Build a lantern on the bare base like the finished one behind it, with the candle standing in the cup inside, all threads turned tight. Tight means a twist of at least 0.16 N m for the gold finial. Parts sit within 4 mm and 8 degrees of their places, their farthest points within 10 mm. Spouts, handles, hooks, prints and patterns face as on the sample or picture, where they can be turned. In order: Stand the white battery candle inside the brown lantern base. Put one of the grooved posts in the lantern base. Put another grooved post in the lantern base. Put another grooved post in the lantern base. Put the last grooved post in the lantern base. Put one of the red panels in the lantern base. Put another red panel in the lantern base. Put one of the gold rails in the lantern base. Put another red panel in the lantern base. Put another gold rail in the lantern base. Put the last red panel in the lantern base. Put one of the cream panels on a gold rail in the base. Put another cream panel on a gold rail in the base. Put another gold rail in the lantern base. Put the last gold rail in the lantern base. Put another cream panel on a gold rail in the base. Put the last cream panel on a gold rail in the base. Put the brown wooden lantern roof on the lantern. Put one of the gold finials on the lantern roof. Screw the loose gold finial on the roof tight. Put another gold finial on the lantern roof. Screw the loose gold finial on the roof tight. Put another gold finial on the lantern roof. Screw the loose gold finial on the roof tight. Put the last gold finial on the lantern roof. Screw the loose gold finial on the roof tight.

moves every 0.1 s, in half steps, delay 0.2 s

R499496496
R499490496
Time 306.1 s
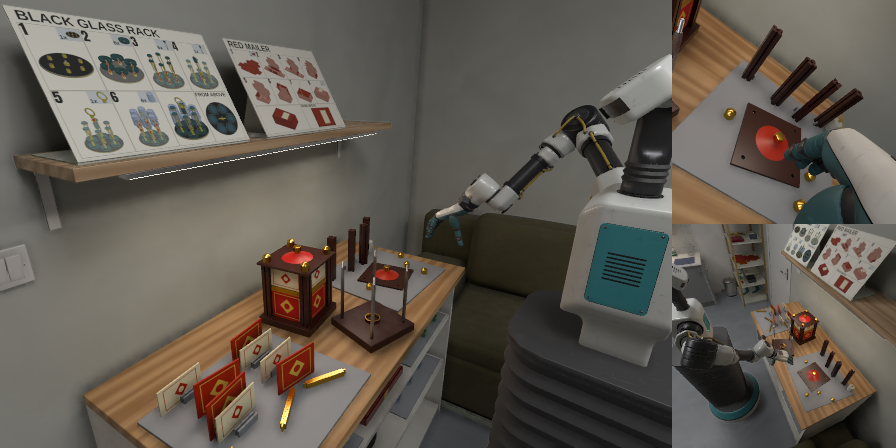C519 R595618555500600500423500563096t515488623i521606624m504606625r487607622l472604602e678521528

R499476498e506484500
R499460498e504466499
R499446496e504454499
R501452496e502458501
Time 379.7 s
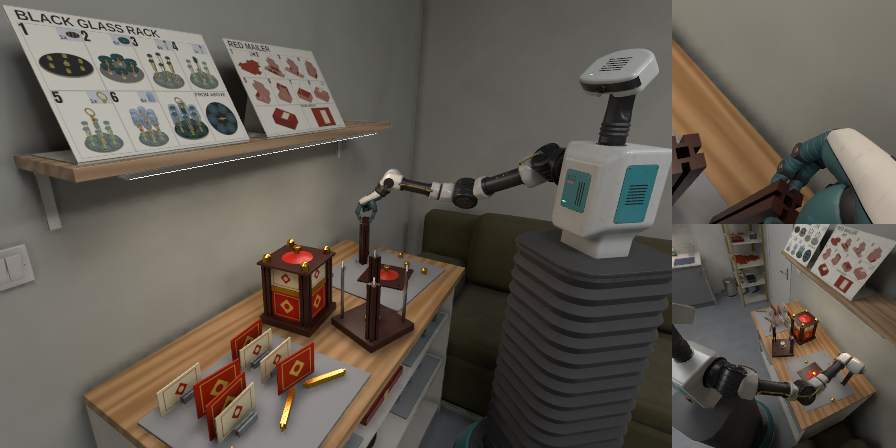C519 R534633655500600500404500530022t515530623i524568625m506568624r490541557l478540552e628590609

R443428434
R441432419
R449434410500498500500
R461438403501498502500
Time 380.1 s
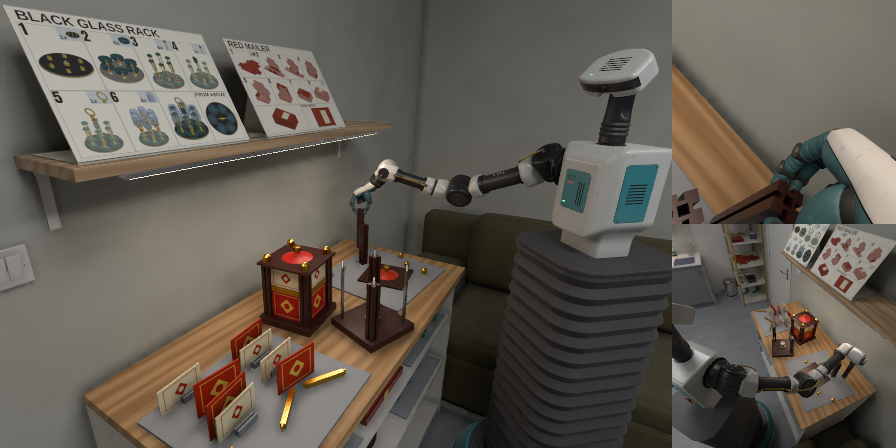C519 R525620646499600500404499530022t516530623i524568625m506568624r490542556l478541551e616586600

R471438400
R478442396502498501500
R482444393
R485446390500494500500
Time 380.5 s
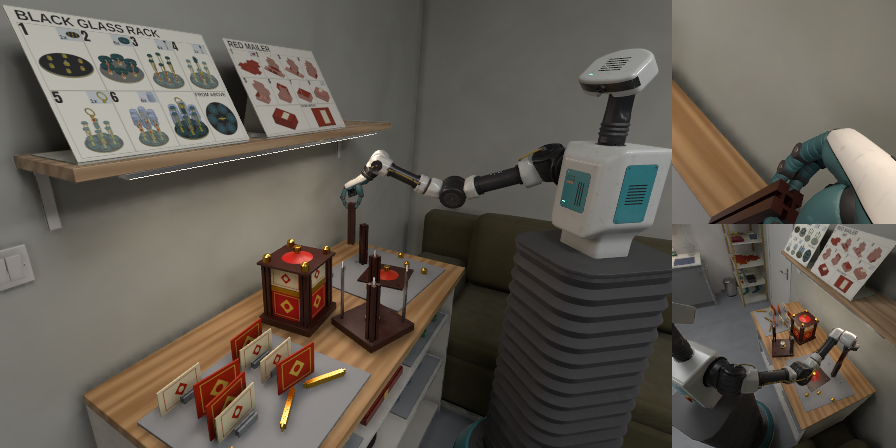C519 R516608627499600500404499529022t516530623i524568625m506568624r490542556l478541551e610587591

R487448390498490501500
R491450389501480502500
R495452388501470502500
R499454387500464500500
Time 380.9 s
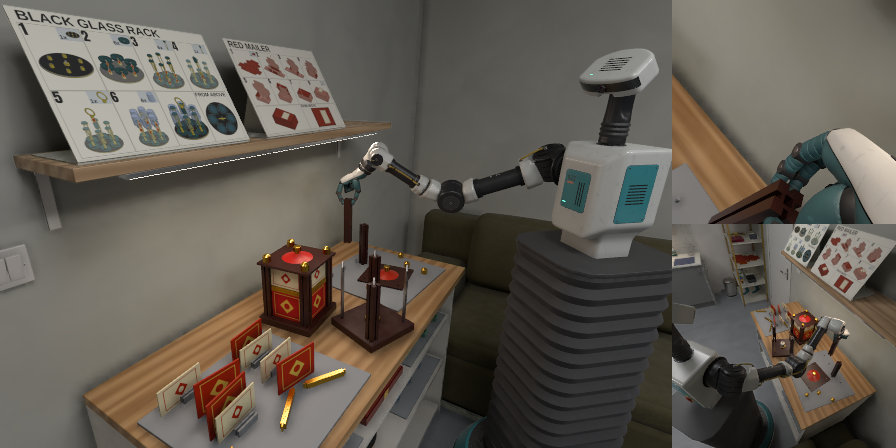C519 R512599606498600501403498524022t516530623i524568625m506568624r490542556l478541551e605587579

R499454387498464501500
R499456387500464500500
R501458386500466500500
R502460384499466498500
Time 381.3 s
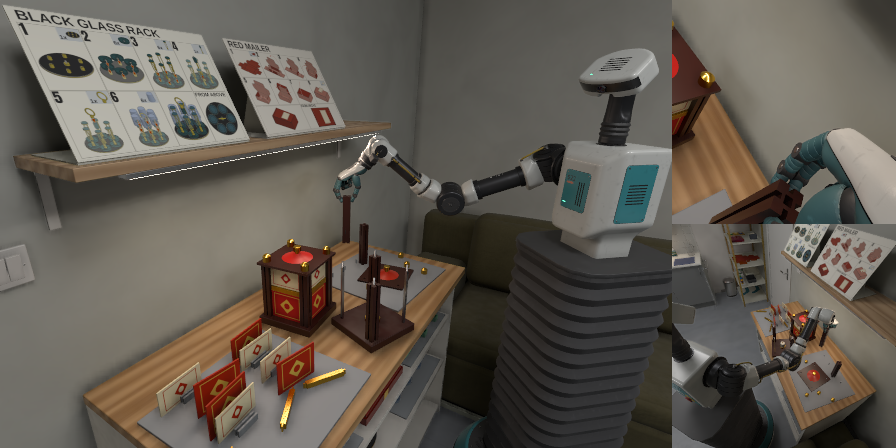C519 R511590584497600500400497501022t516530623i524568625m506568624r490542556l478541551e601586569

R500460384499466498500
R500462384499466498500
R500464384499466498500
R499466382500466500500
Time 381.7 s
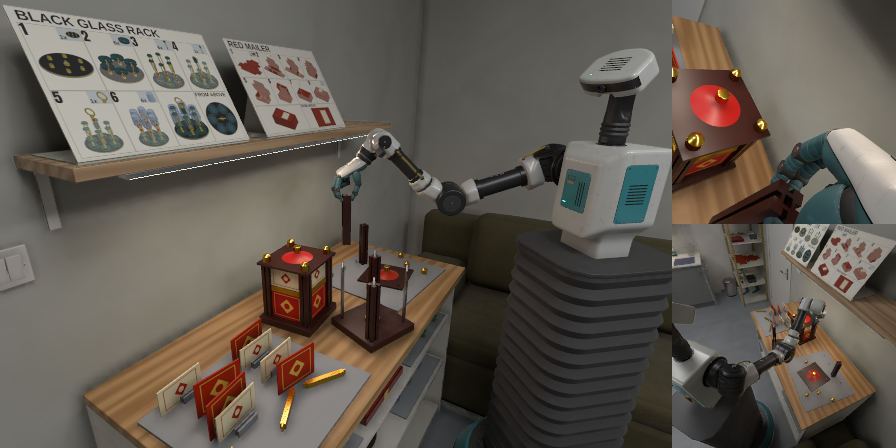C519 R510583561498600500403498477022t516530623i524568625m506568624r490542556l478541551e597581556

R499468382500466500500
R498472383500466500500
R496474383500466500500
R494482394500470500500
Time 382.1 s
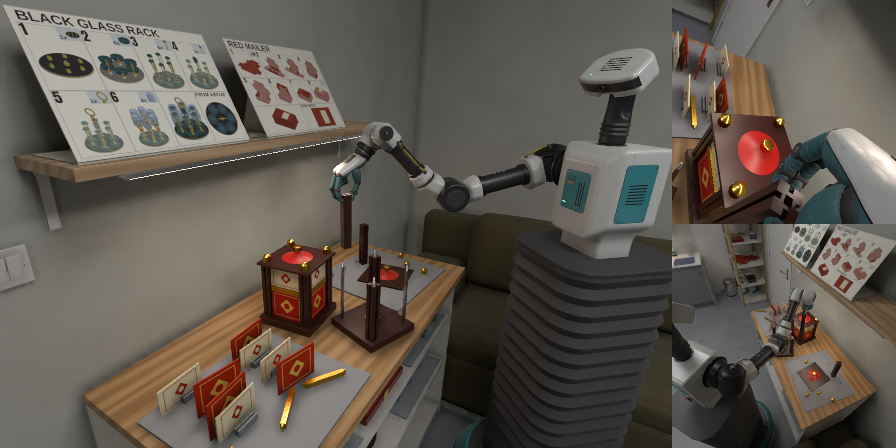C519 R509577538499600500411499455022t516530623i524568625m506568624r490542556l478541551e595573543

R495492410498474501500
R496502439498482501500
R499508465498490501500
R500504485
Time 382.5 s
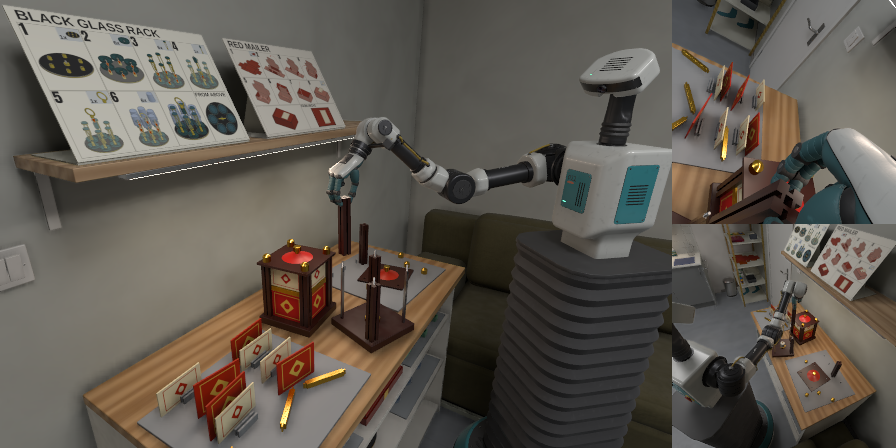C519 R507575518499600500422499438022t516530623i524568625m506568624r490542556l478541551e594565535

hold
R503496497
hold
hold
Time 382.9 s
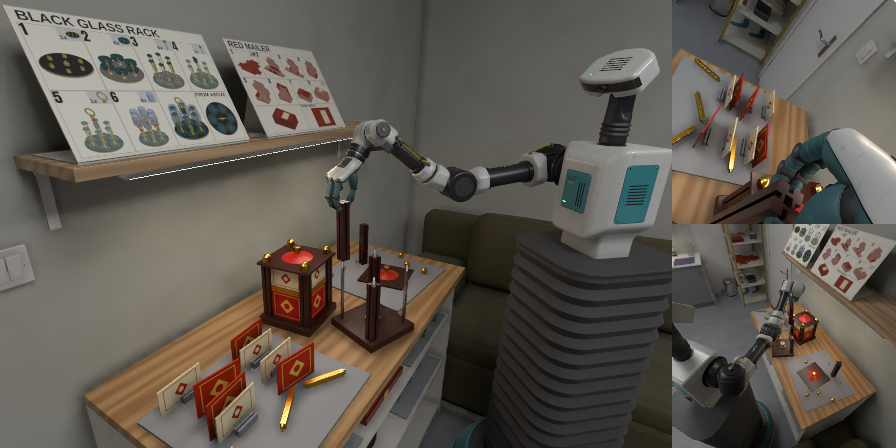C519 R507576515499600499423499436022t516530623i524568625m506568624r490542556l478541551e594565534

R504502499503500503500
R506508498
R506512498501500504500
R504512499
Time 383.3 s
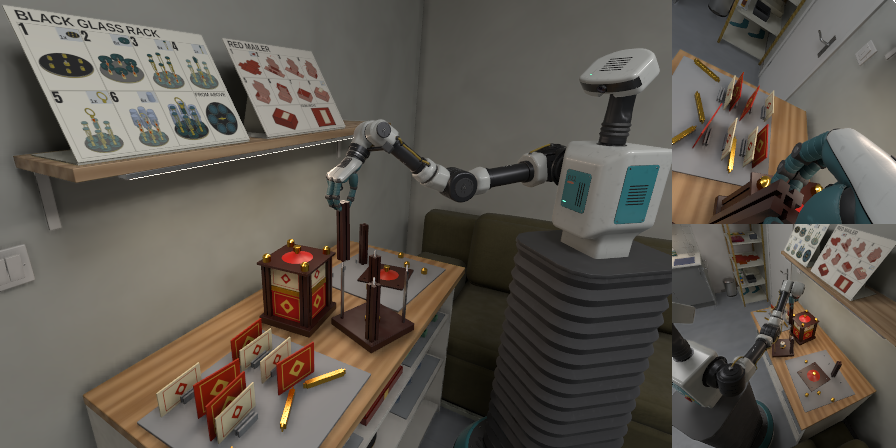C519 R507577515498600500423499436022t516530623i524568625m506568624r490542556l478541551e595566534

R504514499
R504514499
R504514499
hold
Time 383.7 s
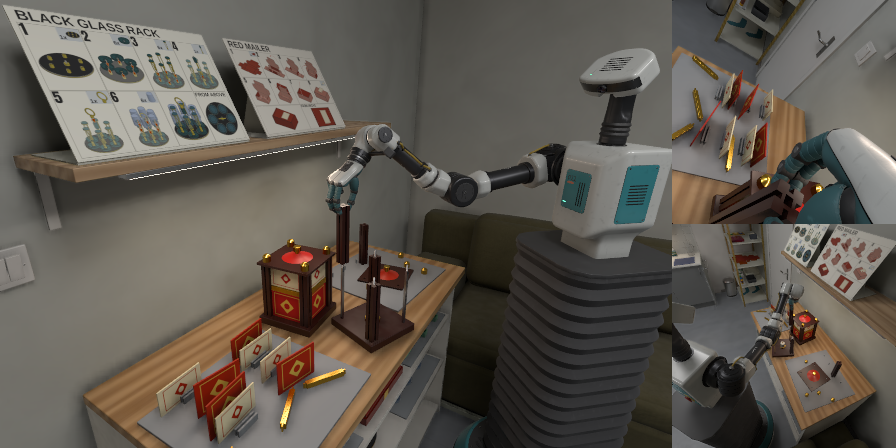C519 R507580515496600500423497436022t516531623i524568625m506568624r490542556l478541551e595569534

hold
hold
R502516499t504526490i498485496m500487495r500501500
R504528499t504527489m500486495
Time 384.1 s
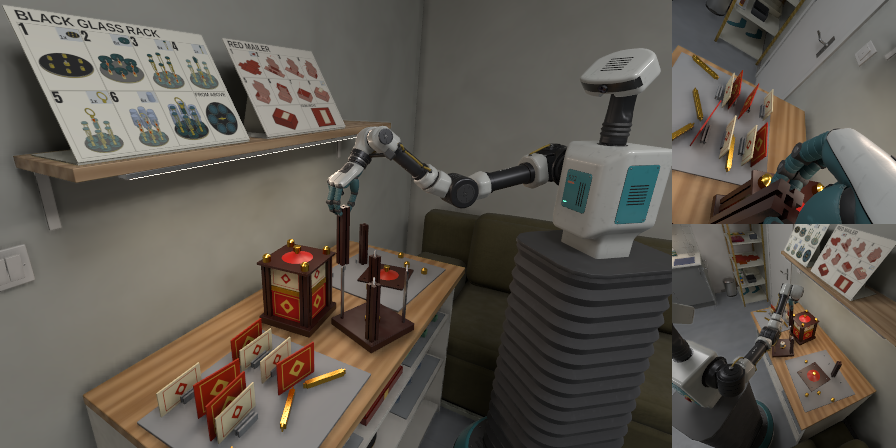C519 R507580515496600500423497436022t516531623i524568625m506568624r490542556l478541551e595570534

R504542499i498484495
R504552499
R503558497
R503558497
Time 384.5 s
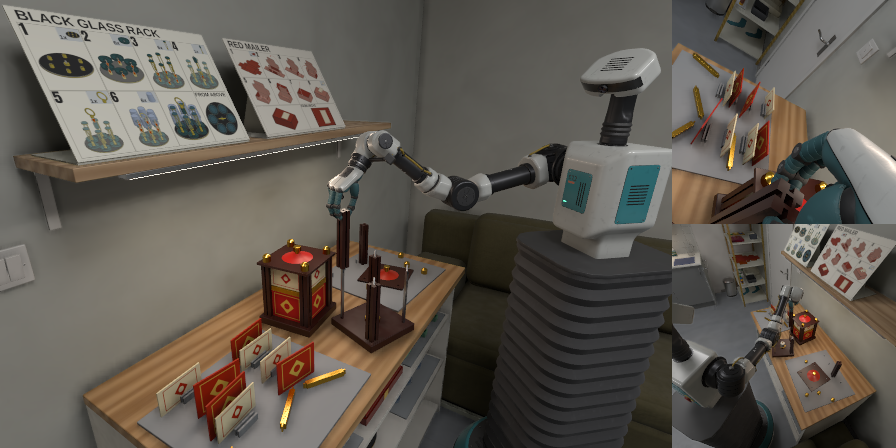C519 R507585515496600500423497436021t516531623i523568625m507567624r490543556l478541551e596573534

R502558499
R504558499
R504558499
R504556499
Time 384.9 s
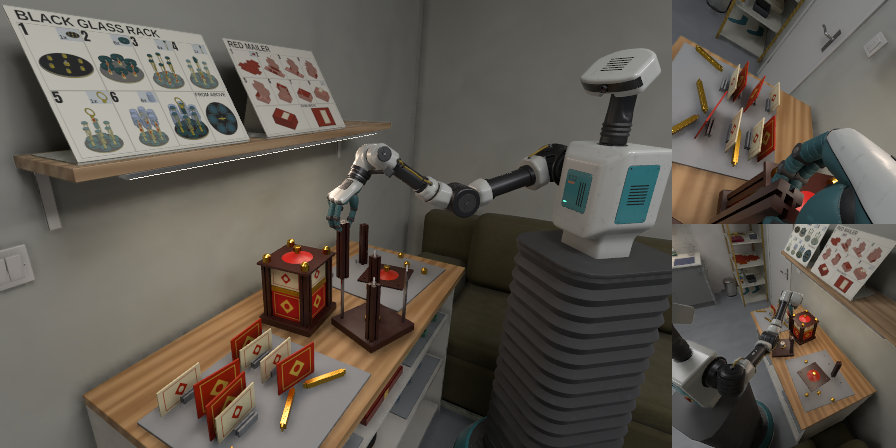C519 R507595515496600500423497436021t516531623i523568625m507567624r490543556l478541551e598579534

R504558499
R504558499
R504558499
R504558499
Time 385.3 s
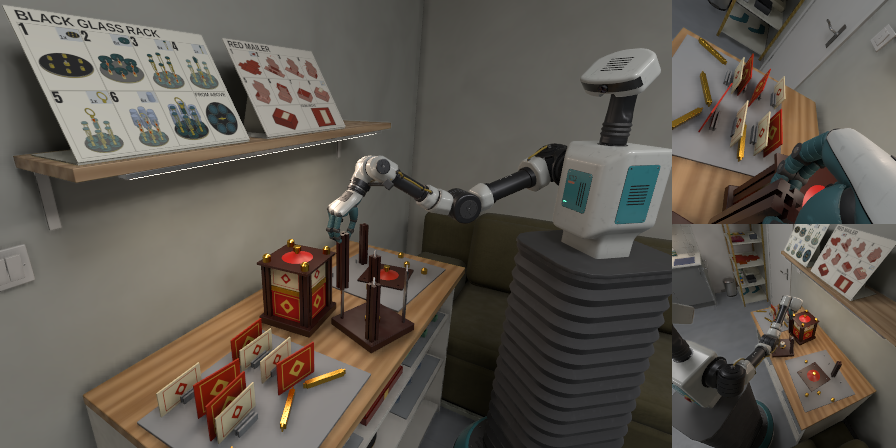C519 R507604515496600500423497436021t516531623i523567625m507567624r490543556l478541551e600583535

R504560499
R504560499
R504558499
R506560498
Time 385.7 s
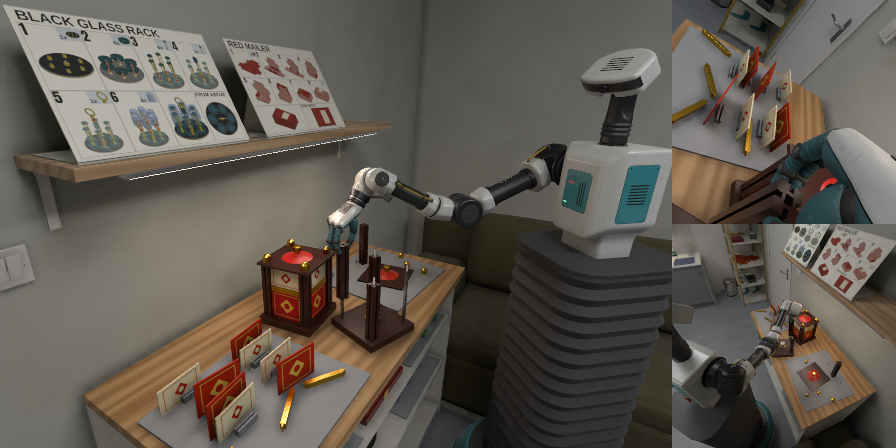C519 R507613515496600500423497436021t516531623i523567625m507567624r490543556l478541551e601587535

R505558497
R505558497
R503552497
R504548499
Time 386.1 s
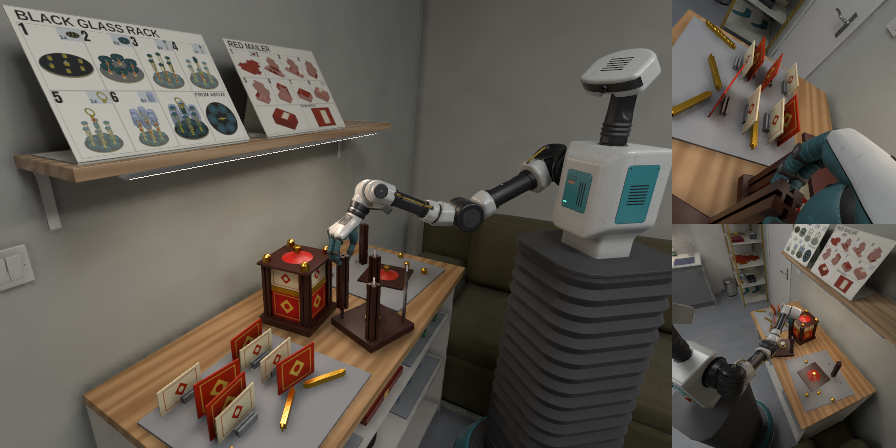C519 R507622515496600500423497436021t516531623i523567625m507567624r490543556l478541551e603590535

R506540498
R506538498
R505534497
R506530498
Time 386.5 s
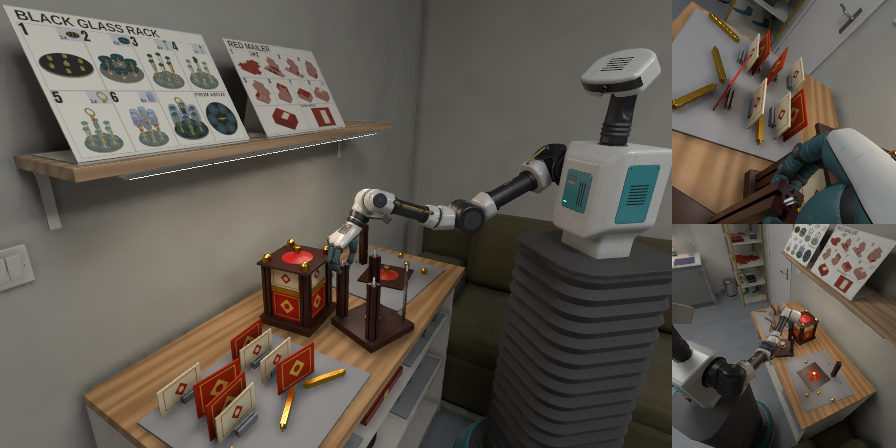C519 R507628515496600500423497436021t516531623i523567625m507567624r490543556l478541551e604592536

R506524498
R506518498501500498500
hold
hold
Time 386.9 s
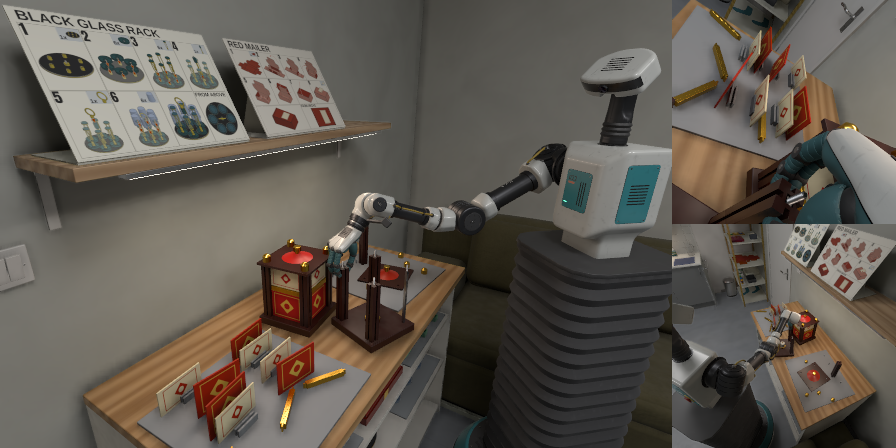C519 R507630515496600500423497436021t516531623i523567624m507567624r490543556l478541551e604592536

R504512499
R504508499501498498500
R504502499
R506498498t502521492i499489497m499491497
Rt500507498i500496499m500497499
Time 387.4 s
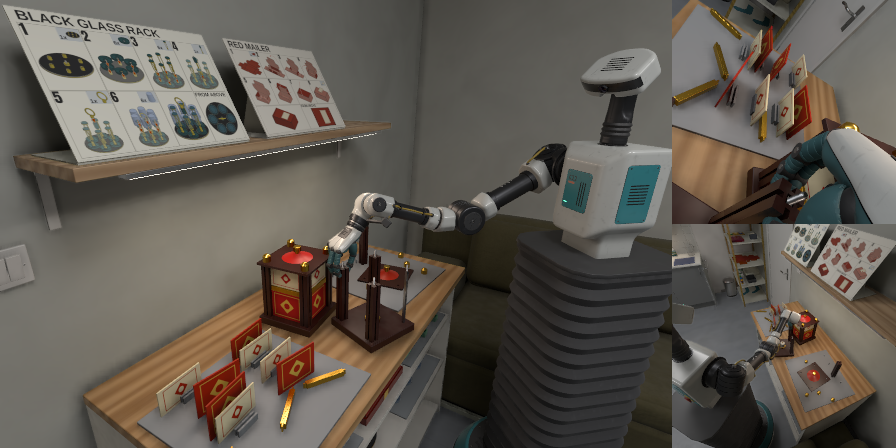C519 R507630515496600500424497436021t516530623i523567624m507567624r490543556l478541551e604592536

R506498498500498500500t500499500i500501500m500501500
Rt500497500i500503500m500503500
Rt500496500i500505500m500505500
Rt499491500i500506500m500506500r500499502l500500503
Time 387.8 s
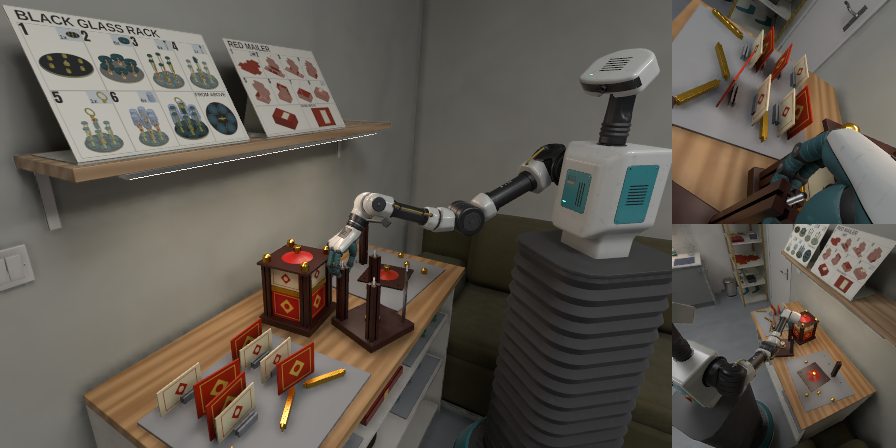C519 R507630515497600500424498435025t516529623i524569625m507569624r490543556l478541551e604592536

Rt499493501m499504501r500498506l500499503
Ri500500501m499501501r500499504l501498506
hold
Ri500499500r500500502l500500503
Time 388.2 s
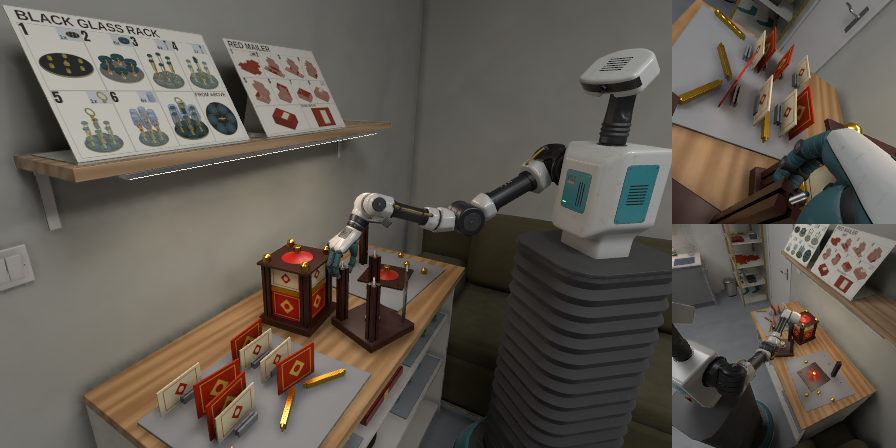C519 R507630515497600500424498435039t515521624i524575625m507575625r490541560l478541554e604592536

Rl500500502
Rr500500502
R501494498r500500502
R501484498r500500502l501500501
R503472497
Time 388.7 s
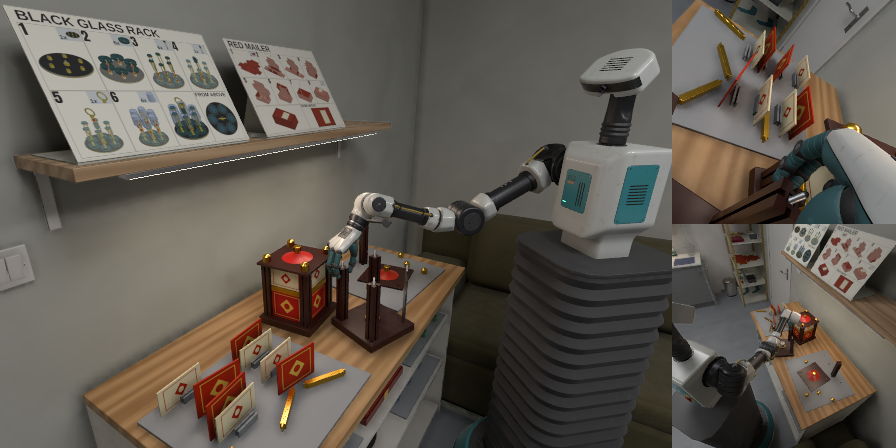C519 R507630515497600500424498435038t515520624i524574625m506574625r490541563l478539559e604592536

R504450499r500500501
R505428503t500498500i500502500m500502500r500499501
R507414525500502500500
R512416553499504498500r500499501
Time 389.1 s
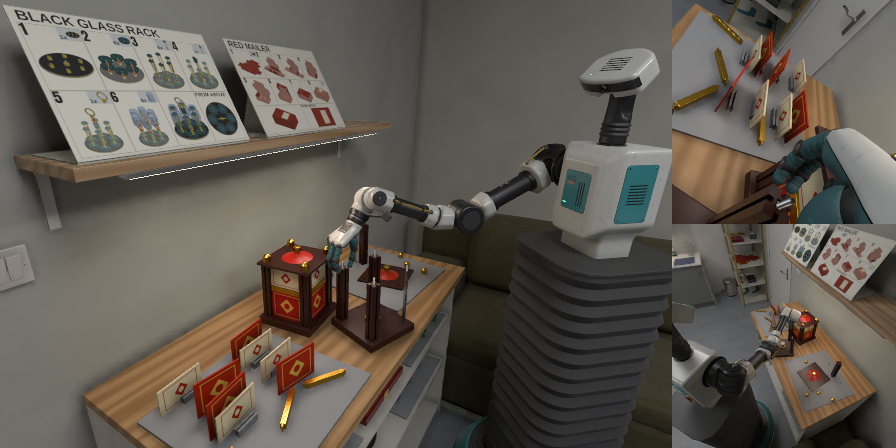C519 R507622515497600500424498435039t515520624i524574625m506574625r490541565l479539559e603590536

R518436582499504498500
R523458601499504498500
R526478611501504498500
R524486612502504499500
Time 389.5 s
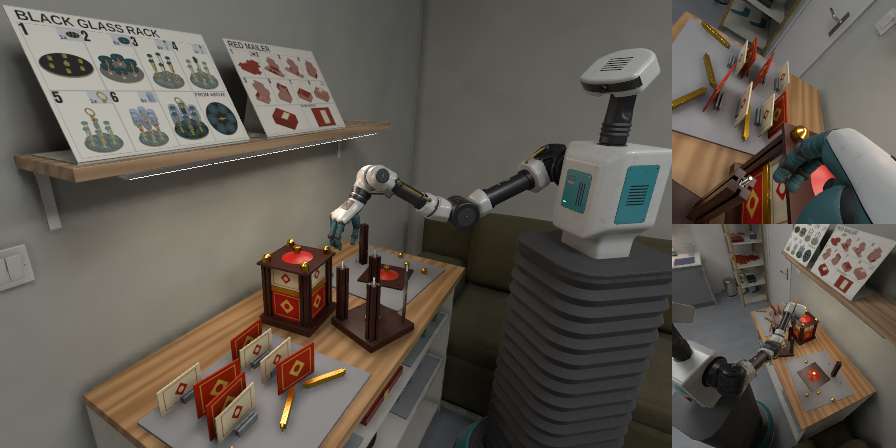C519 R510609530497600500422498437042t515518624i524576625m506576625r490540566l479539559e602591544

R523496610500504500500
R525500609500504500500
R526504611499506498500
R524506612
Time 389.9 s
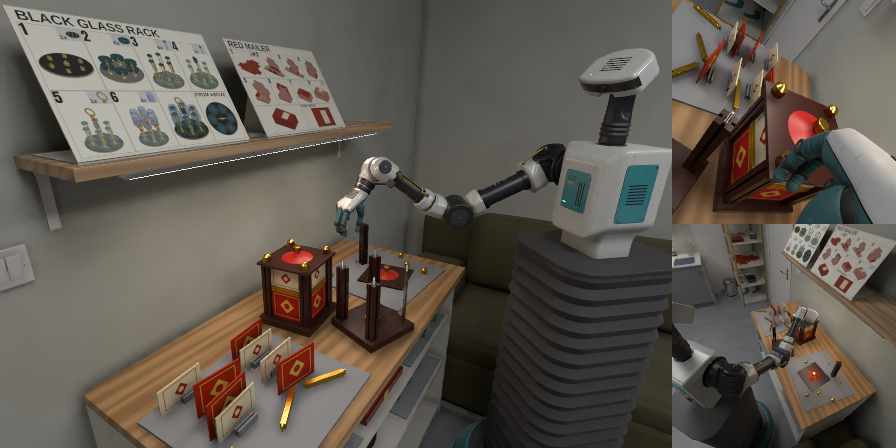C519 R515608553498600500421498439042t515518624i524576625m506576625r490540566l479539559e604595561

R524510612499504498500
R523512610500504500500
R525514609502506499500
R523516610
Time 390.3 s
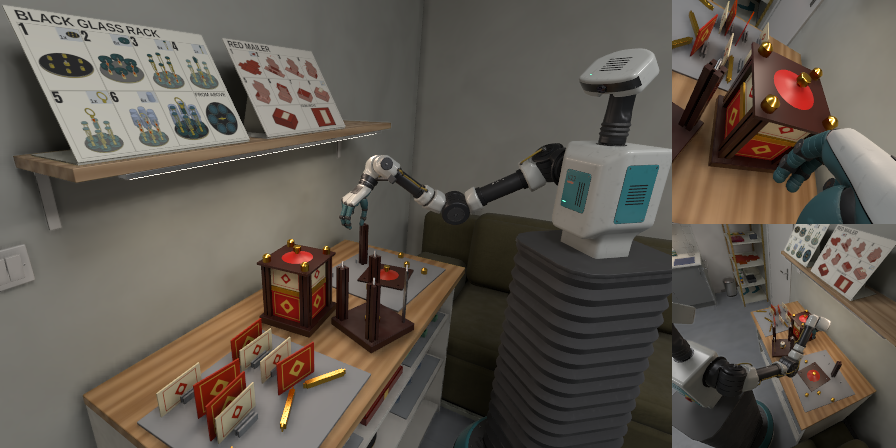C519 R519611575499600500419499442042t515518624i524576625m506576625r490540566l479539559e609595578

R523518610500504500500
R523518610500504500500
R525522609499506498500
R525524609
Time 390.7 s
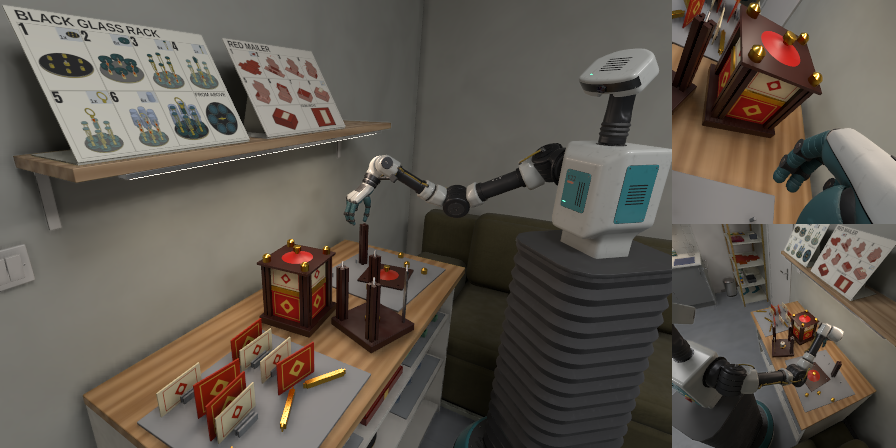C519 R524615597499600501417499444042t515518624i524576625m506576625r490540566l479539559e615593593

R525526607500504500500
R524526605500504500500
R520526592502506499500
R518526576
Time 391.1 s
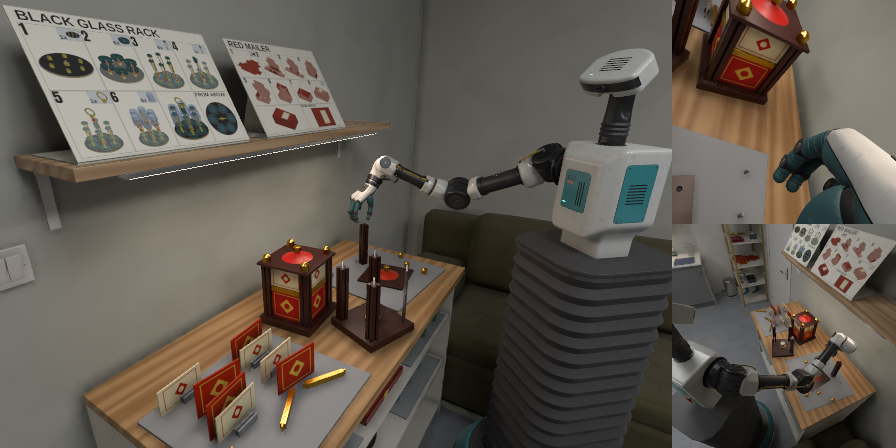C519 R528621619500600500415500447042t515518624i524576625m506576625r490540566l479539559e619587602

R513522550
R509514527
R506506509
hold
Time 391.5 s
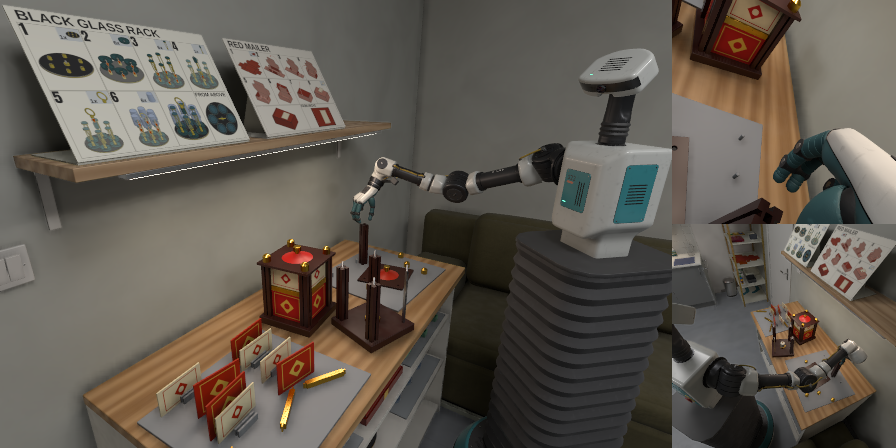C519 R530626631500600500414501448042t515518624i524576625m506576625r490540566l479539559e617583603

R505496497500502500500
hold
hold
hold
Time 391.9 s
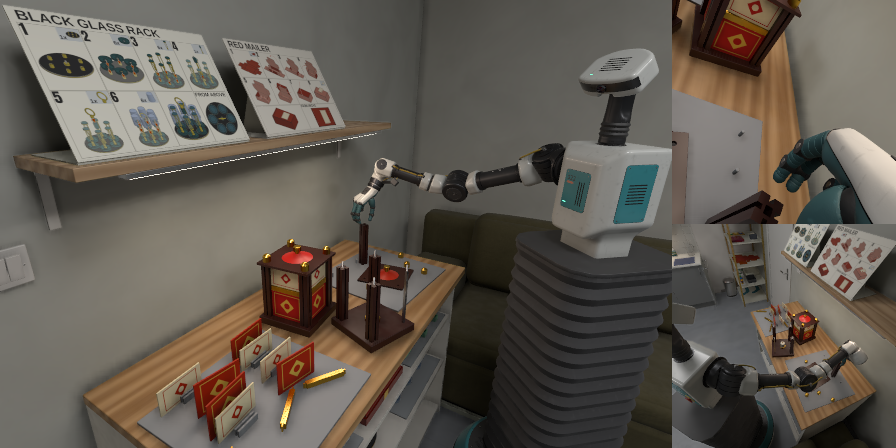C519 R531627632500600500414501449042t515518624i524576625m506576625r490540566l479539559e617583604

R503504497t500502500i500499500m500499500
R503512497501498502500t501510499i500495500m500495499r500500498l500500499
R505526497t500502500i500499500m500499500r500501500l500499500
R505534497t500511498i499495499m500494498r500501499l500500499
R505532497t499498500i500501500m500501500r500500501l500500501
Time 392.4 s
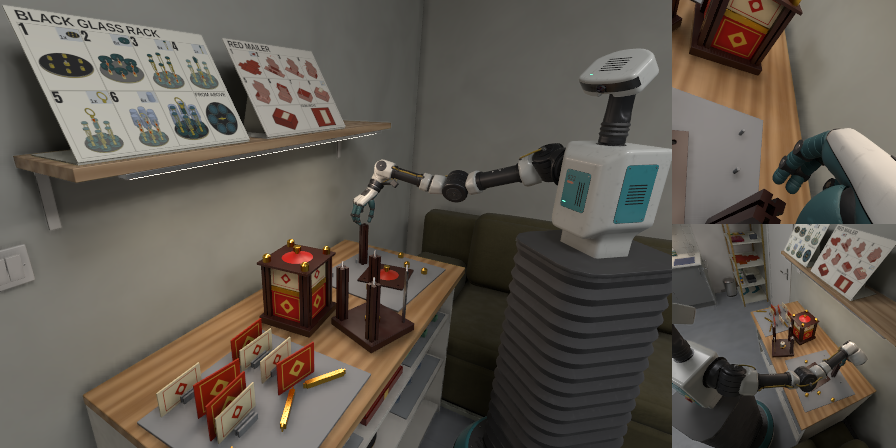C519 R530630632500600501414500448033t516524624i524573625m506573625r490540565l479539559e617583603

R505520497t500505500i500497500m500497500r500500499l500500499
R505508497t500499501m500498501r500500501l500500501
R505502497t500508501i500490501m500489501
Rt500509501i500490501m500489501r500500501
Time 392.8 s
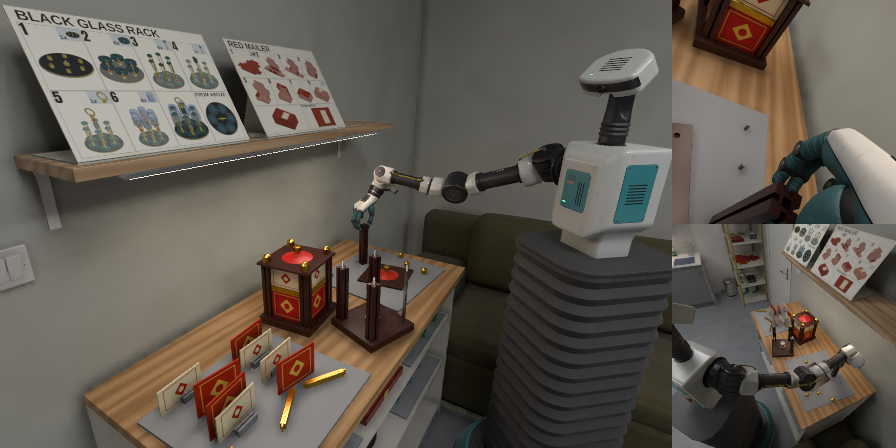C519 R531635632500600501414500448028t515527624i523571625m506570625r490540565l478539559e616584602

Rt500499500i500491500m500501500
Rt501510496i499498498m500497497r500500499l501500499
Rt502521493i499495497m499493496r500500497l501500497
Rt503528490i498492496m499489495
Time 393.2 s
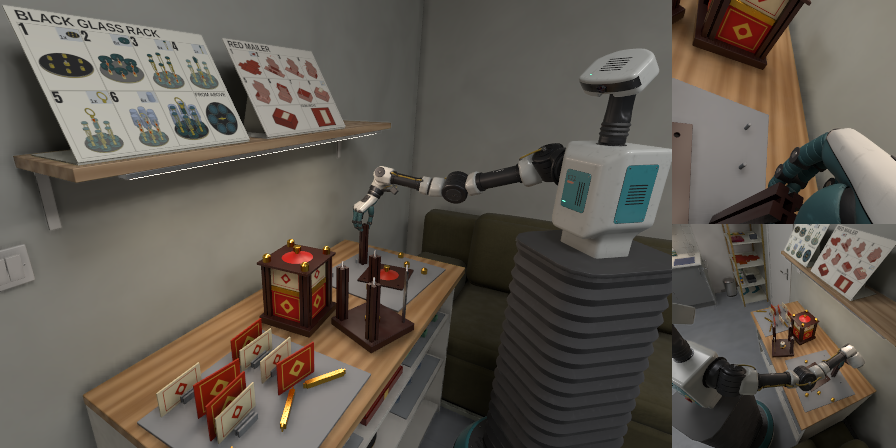C519 R531635632500600501414500448024t515526625i524565626m506566625r490540566l479539560e616583602

Rt503525491i499489496r500500497l501500497
Ri499487496m500487495r500500497l501500497
R507492496
Rr500500497l500500498
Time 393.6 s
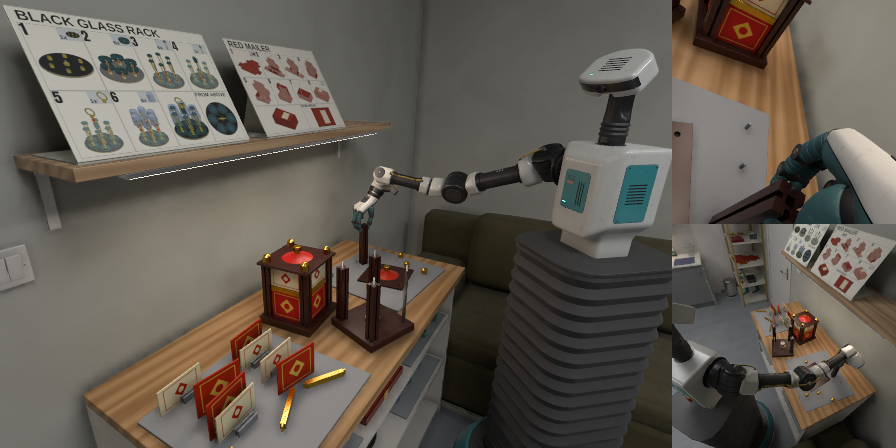C519 R530636632500600501414500448022t516530624i524567625m506567625r490540562l479539556e616584602

hold
Rt502524491r500501497l500500498
hold
hold
R505484497r500501498l500501499
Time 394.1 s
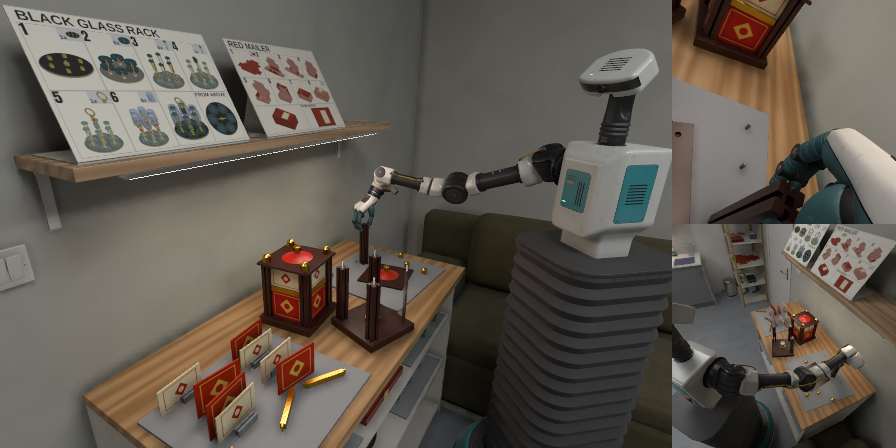C519 R531635632500600501414500448022t516529624i524566625m507567625r490541558l479539553e617584602

R507468494
R508442492500504500500
R508418485500506500500r499501499l500501499
R511398472498510501500
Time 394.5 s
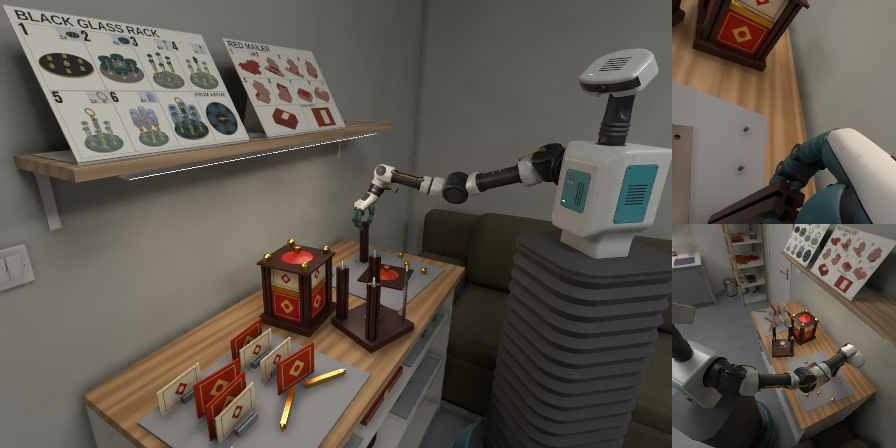C519 R531630631500600501414500449022t516529624i524566625m507567625r490542556l479540552e619585604

R512386461501512502500
R515382455501514502500
R516380450501516502500
R516384450500516500500
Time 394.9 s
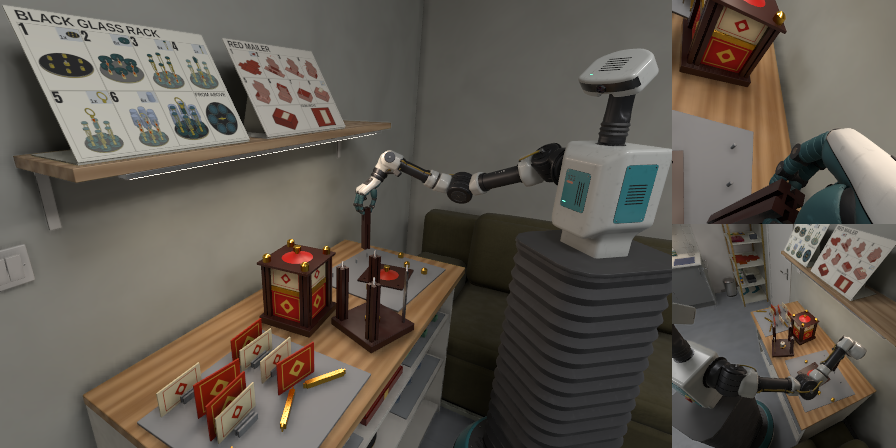C519 R532609625499600501410499456022t516529624i524566625m507567625r490542556l478541551e625585609

R515384448500514500500
R515384448500514500500
R515386448501514502500
R514398451501514502500
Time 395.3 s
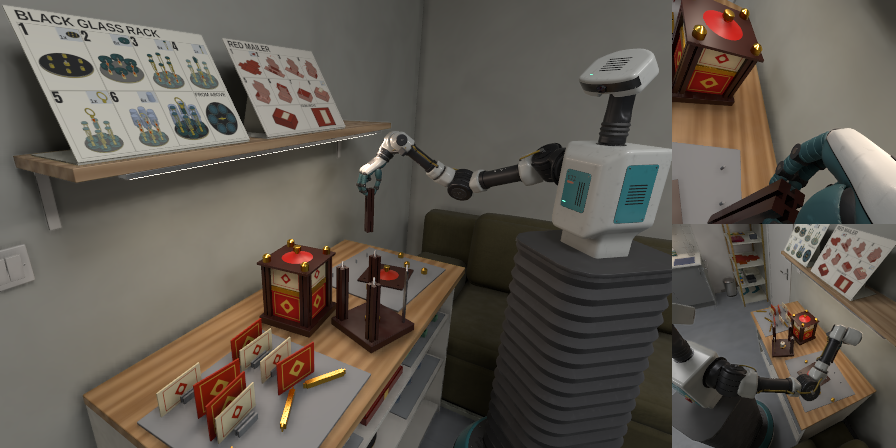C519 R535587615498600502406499466022t516529624i524566625m507567625r490542556l478541551e623582610

R513412455500512500500
R512440466500508500500
R508466477500504500500
R507486488500502500500
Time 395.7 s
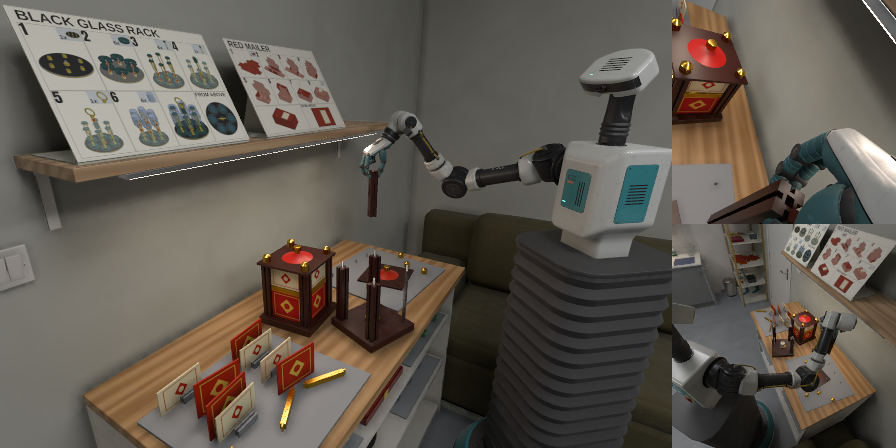C519 R537570607498600502404498473022t516529624i524566625m507567625r490542556l478541551e616579604

hold
hold
hold
hold
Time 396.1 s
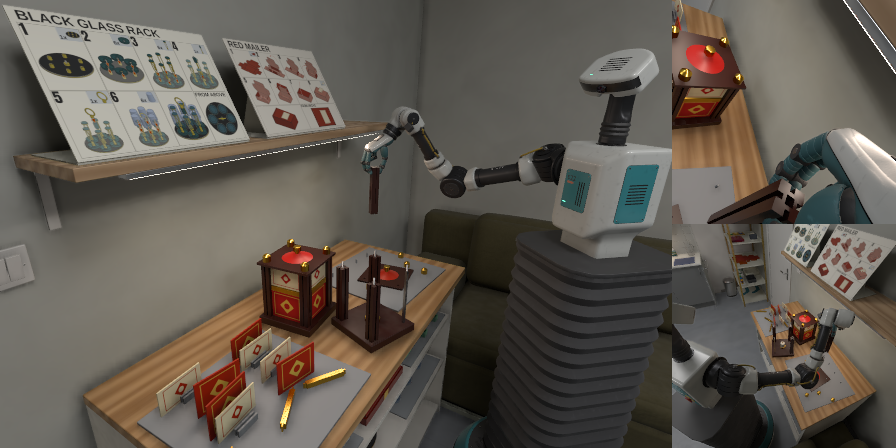C519 R538569606498600502403498474022t516529624i524566625m507567625r490542556l478541551e615579603

hold
R501496498
R499496498
hold
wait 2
